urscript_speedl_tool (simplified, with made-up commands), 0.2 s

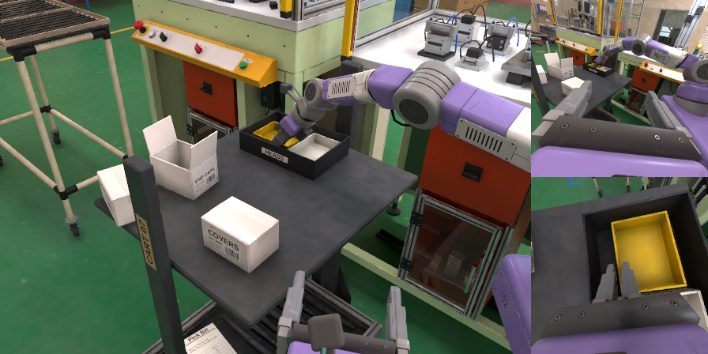R 32 613 1077, -46 80 38, 64 0 77, 13. L 86 387 337, 21 7 97, 98 1 -22, 94. Camera 1475, 0 56 83, 100 1 0

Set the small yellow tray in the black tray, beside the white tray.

right: speedl(in_tool([0.081, 0.001, -0.107, 0.00, 0.00, 0.00]), a=5)
right: rq_move(219)
left: speedl(in_tool([0.000, 0.000, 0.000, 0.00, 0.00, 0.00]), a=5)
left: rq_move(0)
